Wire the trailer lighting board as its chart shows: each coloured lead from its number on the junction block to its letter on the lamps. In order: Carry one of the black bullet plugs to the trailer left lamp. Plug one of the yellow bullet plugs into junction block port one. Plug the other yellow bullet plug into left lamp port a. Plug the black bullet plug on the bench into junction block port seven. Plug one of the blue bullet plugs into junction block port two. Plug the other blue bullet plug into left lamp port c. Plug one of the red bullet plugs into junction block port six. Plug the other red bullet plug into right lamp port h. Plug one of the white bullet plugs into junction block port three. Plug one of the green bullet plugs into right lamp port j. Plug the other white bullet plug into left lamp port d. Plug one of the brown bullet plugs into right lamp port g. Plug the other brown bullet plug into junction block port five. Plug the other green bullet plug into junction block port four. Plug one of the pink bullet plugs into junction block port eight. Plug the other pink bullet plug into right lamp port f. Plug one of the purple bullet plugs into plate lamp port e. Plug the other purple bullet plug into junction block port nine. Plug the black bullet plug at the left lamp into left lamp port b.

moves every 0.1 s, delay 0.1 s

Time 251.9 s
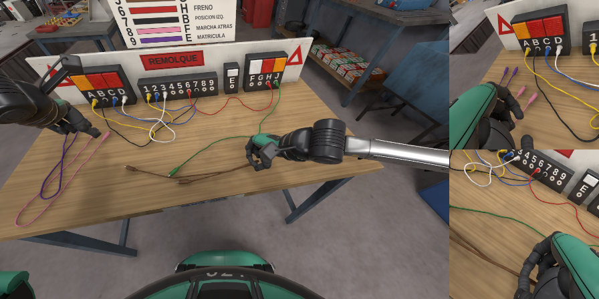C552 R521602314475596490463500593000t518540606i519550608m507546562r490543555l478542551e621544262 L413577328517597520577500436013t517473607i517434608m506456574r490460566l479461560e373532233 E500546

R513527503500501500500
R508518502
R504511501t502517489i504484488
R502505500t502512493i503488492m500500499r499501499l500501499
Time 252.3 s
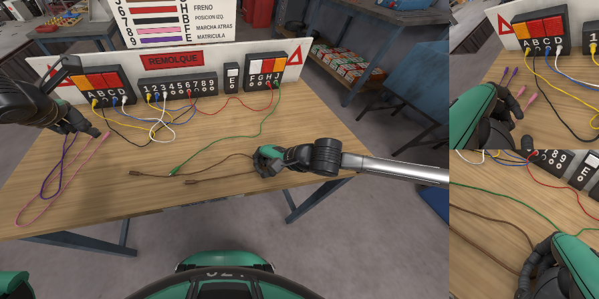C552 R527614315476597490464500593000t518540606i519550607m507546562r490543555l478542551e622546259 L413577328517597520577500436013t517473607i517434608m506456574r490460566l479461560e373532233 E500546

Rt501510494i502490493
Rt501512493i502489492
Rt502514492i503487491m500500501r500500501l500499501
Rt502517489i503485488
